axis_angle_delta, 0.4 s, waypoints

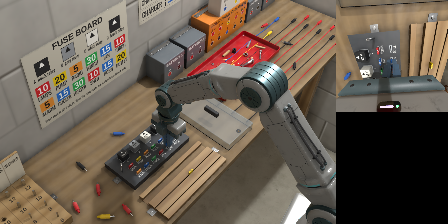R 609 -72 49, 1 0 -100, -99 14 0, 4. Base. Camera 124 705 1150, 37 -59 -72, -84 -54 1

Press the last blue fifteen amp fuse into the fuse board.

position: 0.0 0.0 -0.4; rotation: -0.11 -0.96 -0.27 0.1; gripper: 0.0
base: 0.0 0.0 0.0
